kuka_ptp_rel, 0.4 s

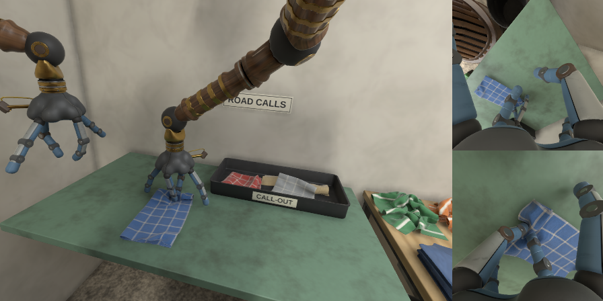R joints -1 78 -122 77 85 -56 -97, 596 139 26, -1 1 -100, -100 0 1, 0, tips 0 -12 182, 116 0 177, 0 8 183, -116 0 177. L joints 84 92 -117 133 72 -69 -35, 437 407 207, 0 0 -100, -4 100 0, 40, tips 0 30 179, 146 0 158, 0 -29 179, -146 0 157. Torso joints 478. Base. Camera -42 -196 485, 90 22 -36, 26 -96 6

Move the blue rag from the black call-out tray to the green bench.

R: PTP_REL {A1 -0.19, A2 -0.37, A3 0.55, A4 -1.74, A5 0.71, A6 -0.42, A7 -1.81}
R: GRIP(4.3)
R: SET_thumb({thumb_x 0.0, thumb_y -14.6, thumb_z 5.6})
R: SET_index({index_x 25.5, index_y 0.0, index_z -15.2})
R: SET_middle({middle_x -0.1, middle_y 23.9, middle_z 5.8})
R: SET_ring({ring_x -24.4, ring_y 0.0, ring_z -15.4})
L: GRIP(39.7)
